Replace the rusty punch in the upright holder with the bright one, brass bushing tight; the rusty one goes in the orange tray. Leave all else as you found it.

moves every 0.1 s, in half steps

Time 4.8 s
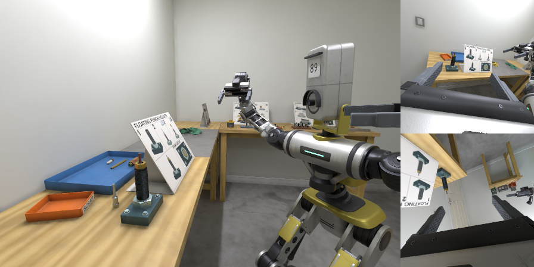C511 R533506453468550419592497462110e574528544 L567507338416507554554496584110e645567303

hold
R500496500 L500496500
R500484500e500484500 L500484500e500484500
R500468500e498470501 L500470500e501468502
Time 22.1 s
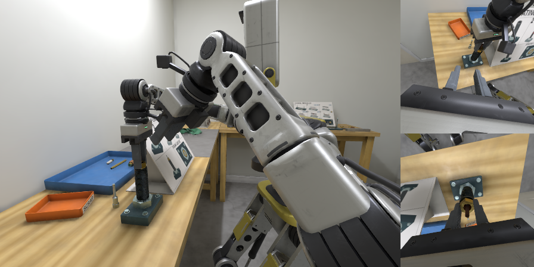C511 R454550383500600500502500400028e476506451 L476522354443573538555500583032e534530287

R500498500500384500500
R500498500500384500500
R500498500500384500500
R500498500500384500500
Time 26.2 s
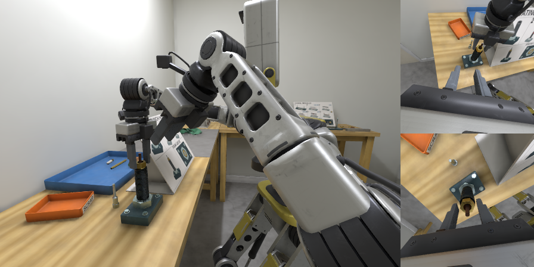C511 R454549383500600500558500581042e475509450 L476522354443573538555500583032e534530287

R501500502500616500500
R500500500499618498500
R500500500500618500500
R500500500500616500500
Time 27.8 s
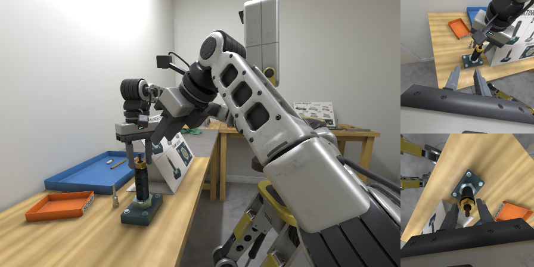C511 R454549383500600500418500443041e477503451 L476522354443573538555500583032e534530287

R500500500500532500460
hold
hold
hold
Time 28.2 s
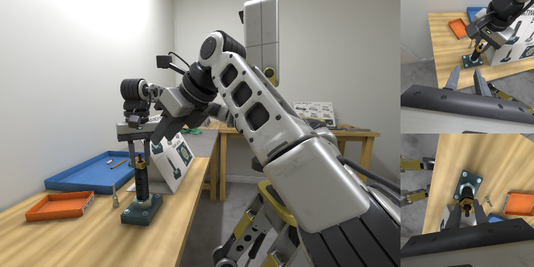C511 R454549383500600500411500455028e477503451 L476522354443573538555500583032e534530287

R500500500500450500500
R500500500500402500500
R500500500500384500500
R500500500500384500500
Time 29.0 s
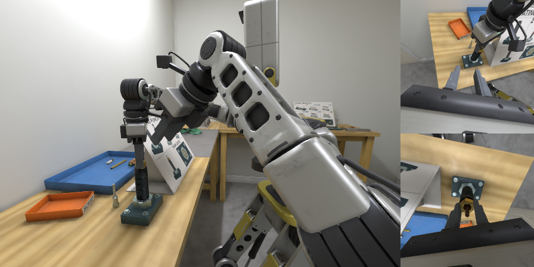C511 R454549383500600500533500406028e476506451 L476522354443573538555500583032e534530287

R500498500500384500500
R500498500500384500500
R500498500500382500500
R500498500500382500500
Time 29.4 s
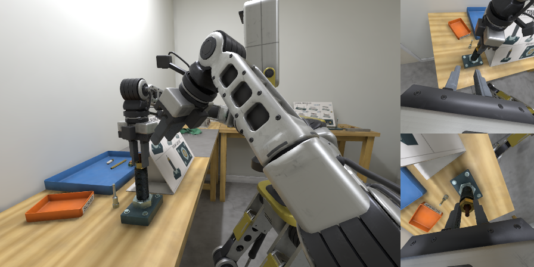C511 R454549383500600500589500455028e476508451 L476522354443573538555500583032e534530287

R500498500500384500500
R500498500500384500500
R500498500500384500500
R500498500500384500500
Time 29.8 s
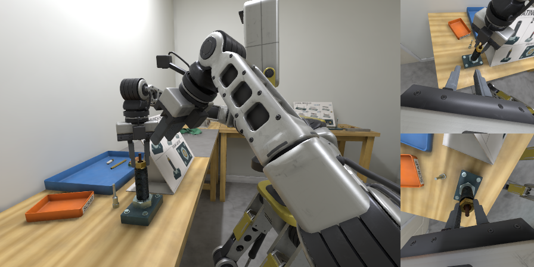C511 R454549383500600500587500549028e475509450 L476522354443573538555500583032e534530287

R500498500500384500500
R500498500500384500500
R500498500500382500500
R500496500500382500500
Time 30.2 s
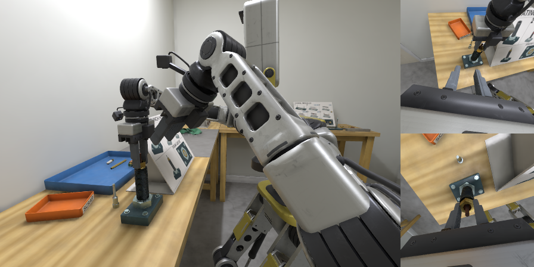C511 R454549383500600500518500598028e475510450 L476522354443573538555500583032e534530287

R500496500500384500500
R500496500500384500500
R500496500500384500500
R500496500500392500500
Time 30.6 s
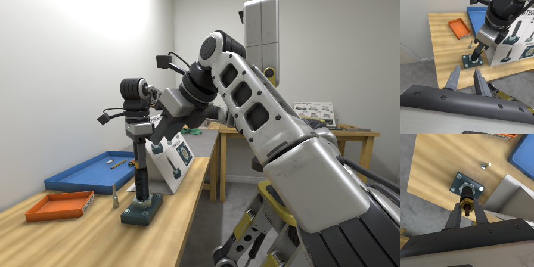C511 R454549383500600500445500584028e475511450 L476522354443573538555500583032e534530287

R500496500500432500500
R500496500500474500500
hold
hold
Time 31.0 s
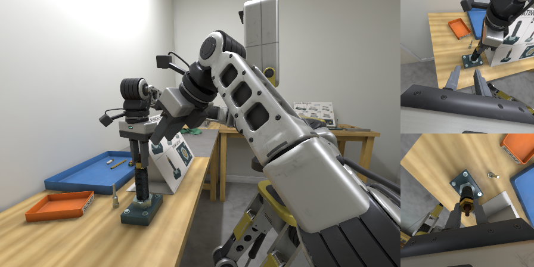C511 R454549383500600500416500554028e475511450 L476522354443573538555500583032e534530287

R500500500
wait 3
R500500500500500500514
hold
hold
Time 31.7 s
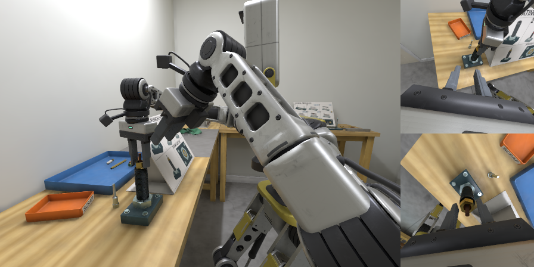C511 R454549383500600500416500554042e475511450 L476522354443573538555500583032e534530287

hold
R500500500500504500500
R500498500500538500500
R500498500500582500500
R500498500500606500500e504480505
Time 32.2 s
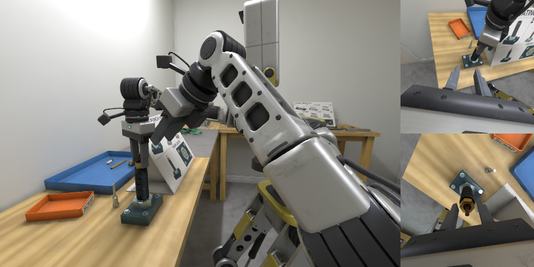C511 R454549383500600500436500577042e475511450 L476522354443573538555500583032e534530287

R500500500500610500500
R500500500500612500500
R500502500500612500500
R500500500500612500500
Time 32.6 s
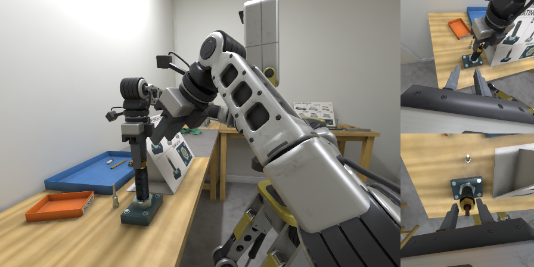C511 R454549383500600500514500599042e476508450 L476522354443573538555500583032e534530287

R500500500500612500500
R500500500498612501500
R500500500498612501500
R500500500500612500500e504488505
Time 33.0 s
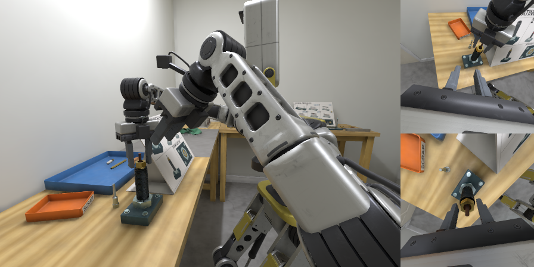C511 R454549383500600500583500556042e476506451 L476522354443573538555500583032e534530287

R500500500500610500500
R502502499500610500500
R502502499500612500500
R500500500500612500500
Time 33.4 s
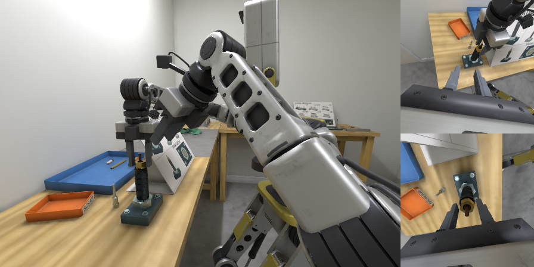C511 R454549383500600500597500476042e477504451 L476522354443573538555500583032e534530287

R500500500500612500500
R500500500500612500500
R500500500500612500500
R500500500500612500500
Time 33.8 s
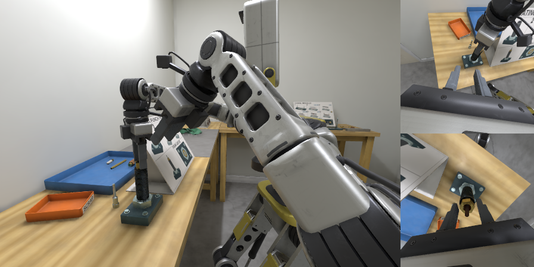C511 R454549383500600500547500412042e477502451 L476522354443573538555500583032e534530287

R500500500500608500460
R500500500500574500460
R500500500500530500460
R500500500500506500490
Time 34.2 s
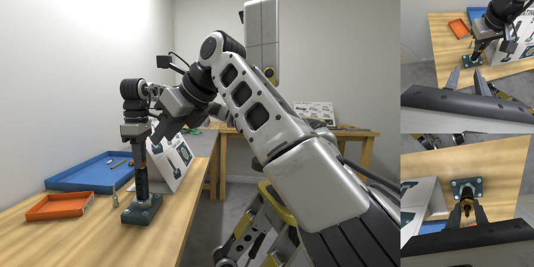C511 R454549383500600500495500400028e478501451 L476522354443573538555500583032e534530287

R500500500500500500490
R500500500500498500490
hold
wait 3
R500500500500454500500
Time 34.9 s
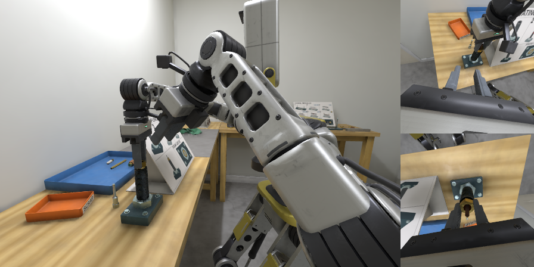C511 R454549383500600500499500400028e478501451 L476522354443573538555500583032e534530287

R500500500500408500500e500502503
R500500500500390500500
R500498500500388500500
R500498500500388500500
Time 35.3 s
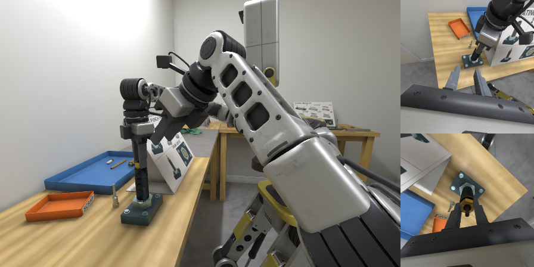C511 R454549383500600500572500431028e477502451 L476522354443573538555500583032e534530287

R500498500500388500500
R500498500500388500500
R500498500500388500500
R500498500500388500500
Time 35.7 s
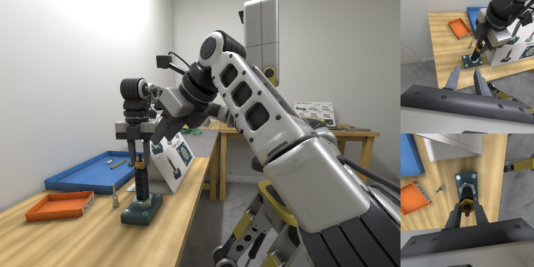C511 R454549383500600500600500507028e477504451 L476522354443573538555500583032e534530287

R500498500500388500500
R500496500500388500500
R500496500500388500500
R500496500500390500500
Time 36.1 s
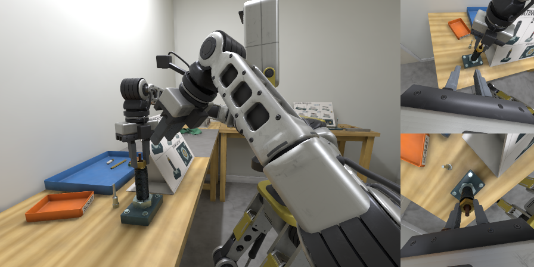C511 R454549383500600500569500572028e476506451 L476522354443573538555500583032e534530287

R500496500500390500500
R500496500500388500500
R500496500500388500500
R500496500500388500500
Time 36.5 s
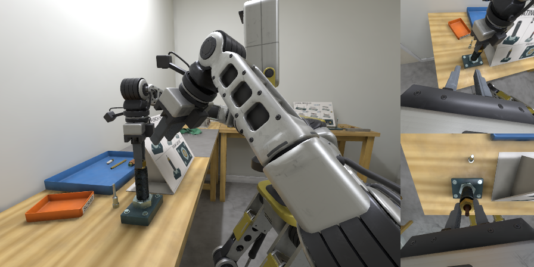C511 R454549383500600500483500598028e476508451 L476522354443573538555500583032e534530287

R500494500500388500500
R500494500500388500500
R501498502500396500500
R500502500500434500500
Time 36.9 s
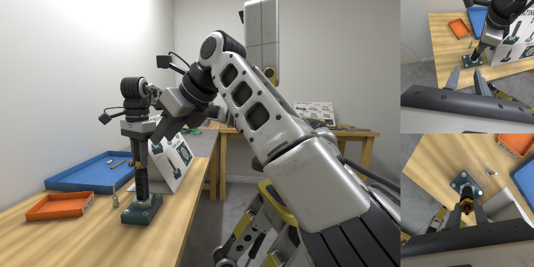C511 R454548383500600499422500563028e475509451 L476522354443573538555500583032e534530287

R500500500
hold
hold
R500494500
R500488500
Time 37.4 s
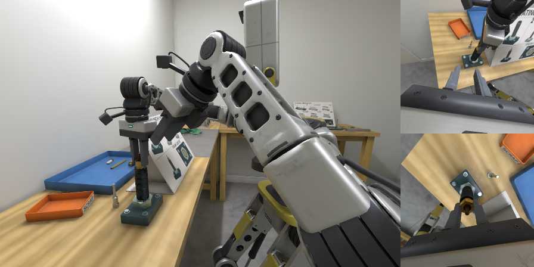C511 R454548383500600500416500555028e475509451 L476522354443573538555500583032e534530287

R502484499
R500484500
R500484500
R500484500
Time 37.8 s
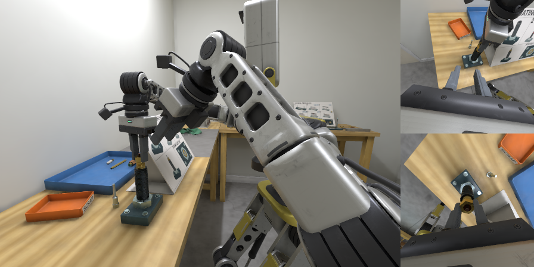C511 R454545383500600500416500555028e476507450 L476522354443573538555500583032e534530287

R500474500
R500460500
R501444502
R501432502e519454488 L500502503
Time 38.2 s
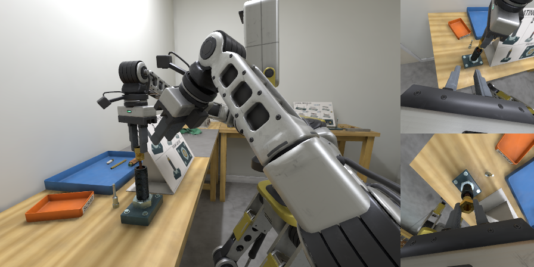C511 R454536383500600499416500555028e478503448 L476522354443573538555500583032e534530287

R502424511498498504500e521442506 L492508515499496498500
R507426526494500511500 L481514533499490496500
R510450547489500521500 L468522552498482494500
R514474565486500526500 L460530564498478494500
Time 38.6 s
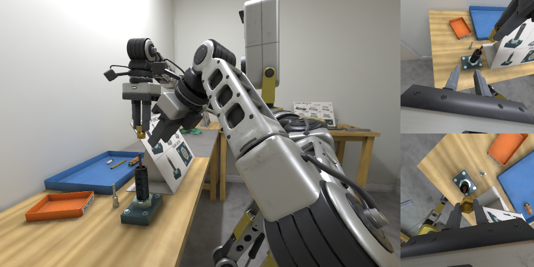C511 R455523387494600496416497555028e480493456 L473525358443575534551499586032e525530291

R518486575483500529500 L453534573498476494500
R519486576481500530500 L450536579496474493500
R521488575481500530500 L453540573496474493500e425482566
R520488571483500529500 L453544562498478494496e449482551
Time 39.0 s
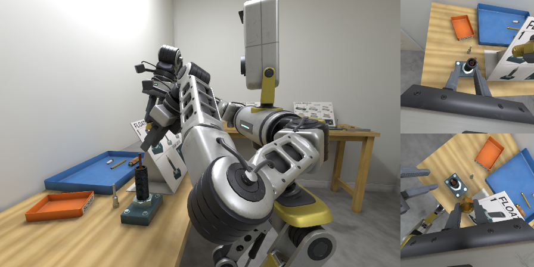C511 R459519405469593481419484557028e480494483 L462534376442579520532500595032e506528305

R518488556486498523500 L459546541497486497500
R512492540492498515500 L466546528499492498497
R506496522495500507500 L472540514
L480534507
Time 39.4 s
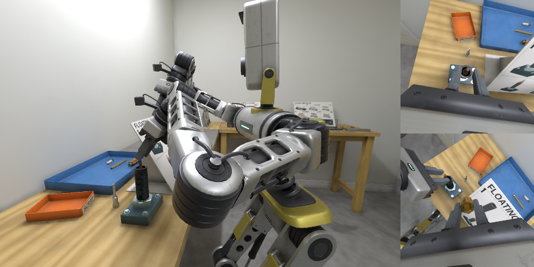C511 R462517415458587474421479558028e484496496 L454543383442580514524500597026e500530312

L487520503
L496508501
hold
L502500499500500500474
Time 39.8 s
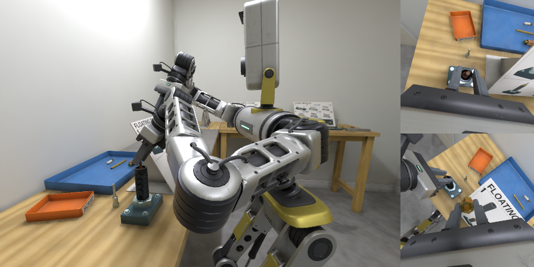C511 R462517415458587474421479558028e484496496 L452546384442580515525500597026e500531312

hold
hold
L500500500
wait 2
L500492500
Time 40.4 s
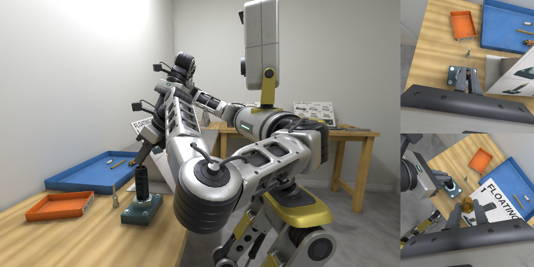C511 R462517415458587474421479558028e484496496 L453546384442580515525500597007e500531312

L500484500
L500480500
L500478500
L500464500
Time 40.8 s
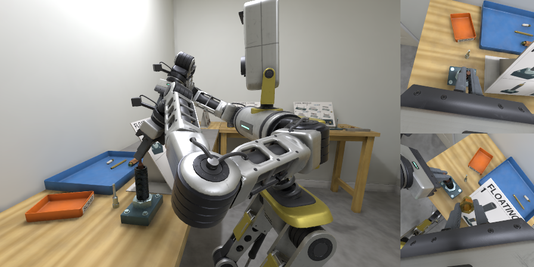C511 R462517415458587474421479558028e484496496 L453542384442580515525500597007e500529312

L498448501
L491438502
L476440503
L444476506501498502500
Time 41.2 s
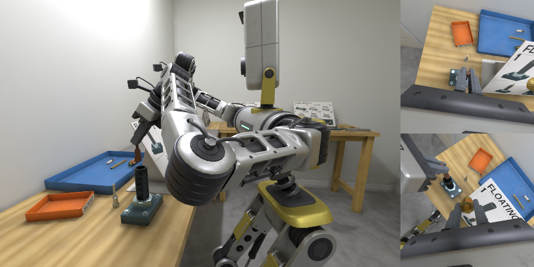C511 R462517415458587474421479558028e484496496 L450530384442580515525500597007e497522316

L416518510
L403542511500498500500
L400544511
L403544511500496503500
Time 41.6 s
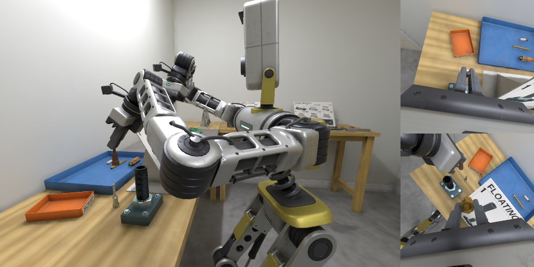C511 R462517415458587474421479558028e484496496 L433535386443581514523500597007e493525322

L403544511
L401544512
L403544511501498502500
L409550511
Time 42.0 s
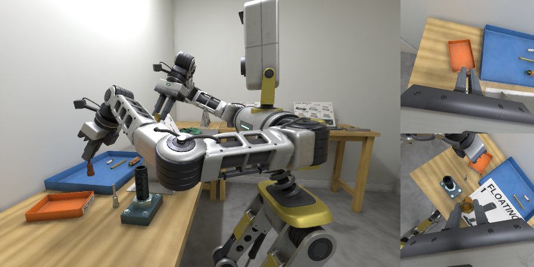C511 R462517415458587474421479558028e484496496 L409546388442580513521500598007e489527333

L417558509498498501500
L442572506498498501500
L469580504
L487578501
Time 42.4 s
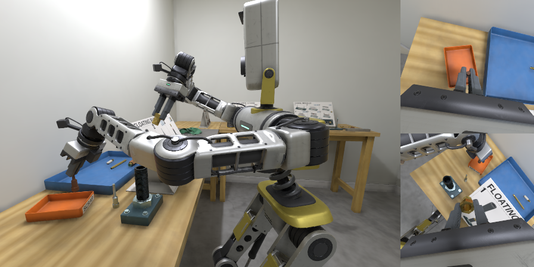C511 R462517415458587474421479558028e484496496 L396560390442580512520500598007e487531343

L496570501
L500552500
L500534500
L501516502
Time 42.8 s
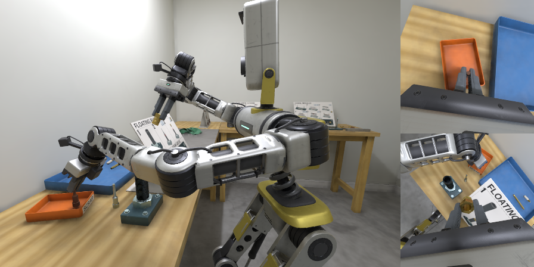C511 R462517415458587474421479558028e484496496 L396572390441580512520500598007e487537343

L501506502
hold
hold
L500500500500500500525
hold
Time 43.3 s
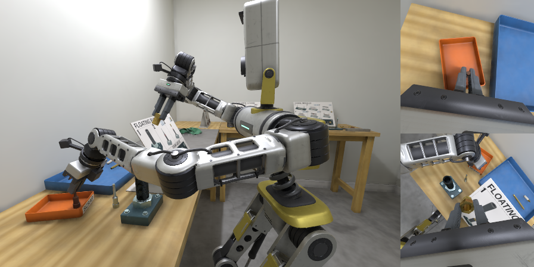C511 R462517415458587474421479558028e484496496 L396573390441580512520500598007e487537343

hold
hold
L506492498
L514474495
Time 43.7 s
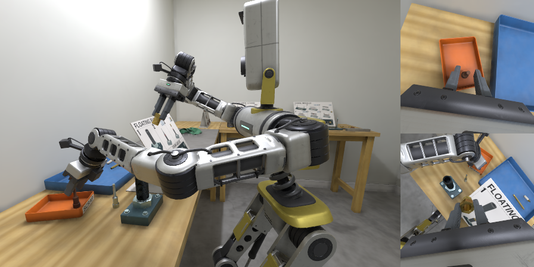C511 R462517415458587474421479558028e484496496 L396573390441580512520500598032e487537343

L524456494500502500500
L537444494500506500500
L539452495500516500500
L531474499499528498500
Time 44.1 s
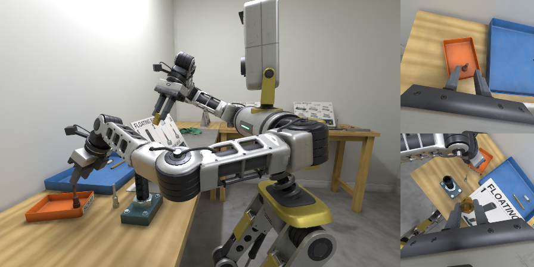C511 R462517415458587474421479558028e484496496 L403562389442580515526500597032e489534335

L524496503500536497500
L522502504499538498500
L524500503500538500503
L525498502500538500500
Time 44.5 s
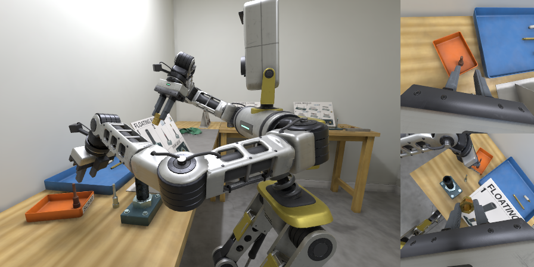C511 R462517415458587474421479558028e484496496 L408561389449580530551501586035e491536329

L525500502499538498500
L525500502499538498500
L525500502499536498500
L525500502499536498500
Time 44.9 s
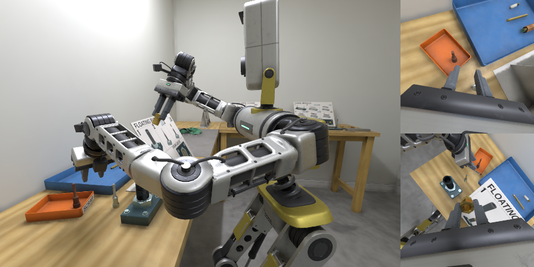C511 R462517415458587474421479558028e484496496 L414561390460581542573501568035e493537326

L525500502500538500500
L524500500500538500500
L526500499499538498500
L527500500499538498500
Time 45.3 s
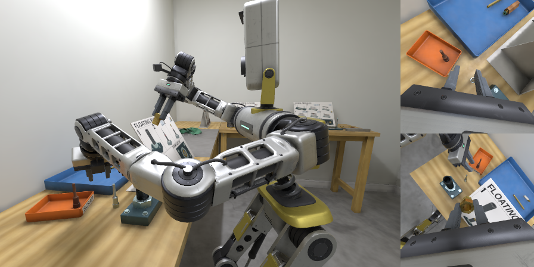C511 R462517415458587474421479558028e484496496 L420561390474581552589501545035e493537325

L527500500499536498503
L527500500499536498500
L526498499500536500500
L526498499500536500500
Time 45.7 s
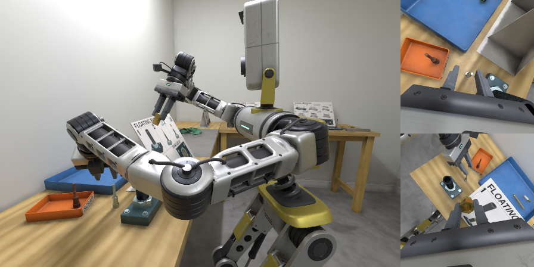C511 R462517415458587474421479558028e484496496 L425561390489582556598500519038e492537326

L521500497499530498500
L516500500499522498500
L510500499500514500500
L504500499
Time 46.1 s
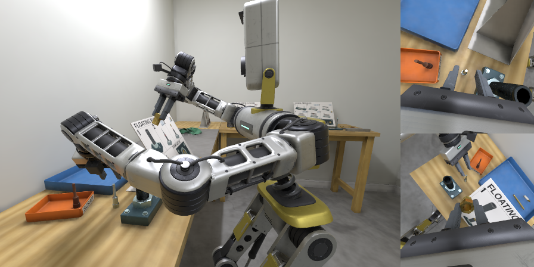C511 R462517415458587474421479558028e484496496 L429561390499582557600500502038e492536328

hold
hold
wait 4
L500518500
L498536501500500500495
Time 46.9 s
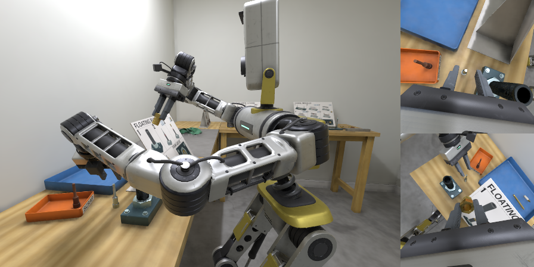C511 R462517415458587474421479558028e484496496 L429562390499582557600500501038e492537328

L498546504
L499546508500500500493
L499540511
L499530511
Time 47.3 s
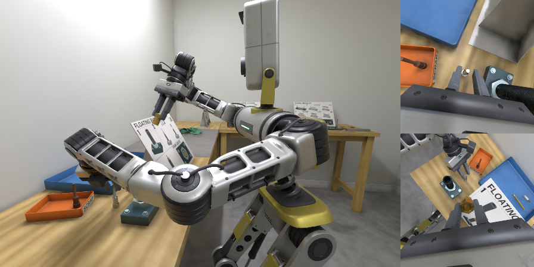C511 R462517415458587474421479558028e484496496 L429572391500582557600500500026e492541328

L501516507
hold
hold
hold
